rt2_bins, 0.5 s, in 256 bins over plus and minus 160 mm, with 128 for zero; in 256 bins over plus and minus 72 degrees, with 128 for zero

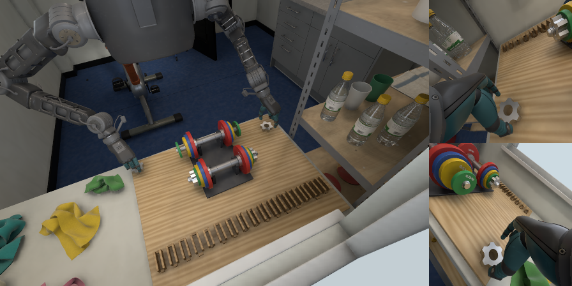R 286 -229 57, -1 0 -100, 92 39 -1, 46, tips 15 5 124, 15 88 125, 7 44 74, -10 40 66. L 270 426 55, 1 0 -100, -89 -45 0, 46, tips 15 -5 124, 15 -89 126, 6 -43 74, -10 -40 66. Base. Camera 888 -11 788, -62 16 -77, 32 94 -7

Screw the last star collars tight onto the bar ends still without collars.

0 127 129 108 128 128 129 172 129 137 128 128 120 128 127 128 129 128 129 128 129 126 110 128 128 126 169 127 120 128 128 136 128 128 127 128 128 127 128 128 128 128
